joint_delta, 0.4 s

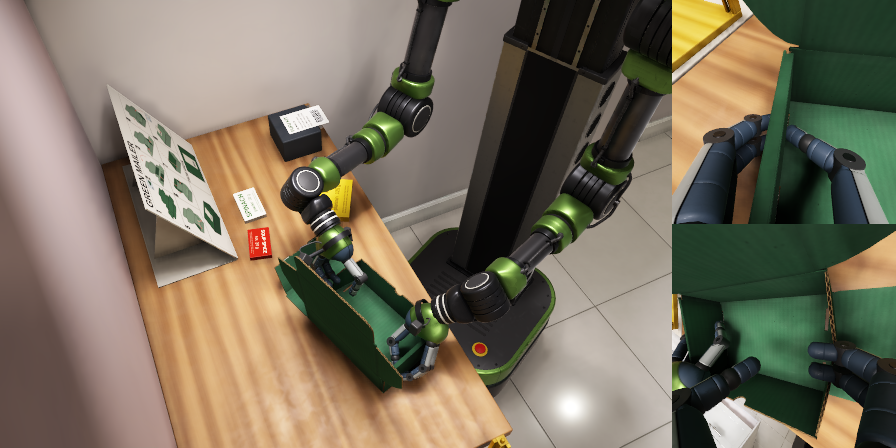R joints 1 7 92 65 -84 90, 554 -75 77, 22 41 -89, -3 -91 -42, 46, tips 0 -32 130, 12 31 130, -12 31 130. L joints -6 -3 91 46 -52 57, 596 113 21, 73 1 -68, -5 -100 -7, 4, tips 0 9 142, 12 -13 145, -12 -12 145. Torso joints 658. Base. Camera 1060 364 1158, -46 -41 -79, -66 75 -1

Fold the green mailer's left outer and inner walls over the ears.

R500503496501500499501t500500500i500501500m500500501 L508501467543515443507t500505501i500497500m500496500 T499 B500500500
